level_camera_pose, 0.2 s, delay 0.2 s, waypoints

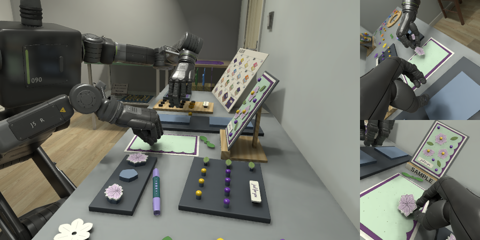R -66 292 676, 30 91 29, 94 -34 10, 0, tips 12 39 123, 19 48 124, 6 44 68, -10 42 60, -22 41 54. L -5 233 870, -1 100 -4, 28 4 96, 20, tips 15 -29 124, 24 -64 125, 6 -64 125, -10 -40 66, -21 -39 59. Base. Camera 325, 1 32 95, 100 -3 0
R483573419530591529594466510000t500500500i500500500m500500500r500500500l500500500 L499558467499600496528504596020t500500500i500500500m500500500r500500500l500500500 B500500500

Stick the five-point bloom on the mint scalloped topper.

R485574419521594528596475510000t502503499i500498499r500500499l501500499 L499558468499600497527503596020m500501500r500500499
